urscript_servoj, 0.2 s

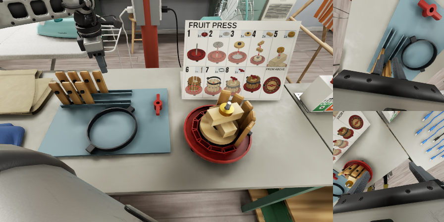R joints 108 35 -103 61 -76 94 -155, 561 -273 301, 0 0 -100, 0 -100 0, 110. L joints 93 71 -101 85 -88 82 -33, 448 447 164, 0 0 -100, -73 -68 0, 24. Torso joints 455. Base. Head 26 52. Camera 108 33 522, 56 27 -78, 43 -90 0
servoj([1.8824, 0.6140, -1.8040, 1.0733, -1.3234, 1.6477, -2.7024]) # right
rq_move(0) # right
servoj([1.6306, 1.2385, -1.7683, 1.4868, -1.5387, 1.4307, -0.5761]) # left
rq_move(200) # left
set_torso([0.455])
set_base([0.000, 0.000, 0.0000])
set_head([0.4485, 0.9011])

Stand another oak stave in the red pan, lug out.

servoj([1.6168, 1.2726, -1.7578, 1.4185, -1.5346, 1.4303, -0.8875]) # left
set_base([0.000, 0.000, -0.0002])
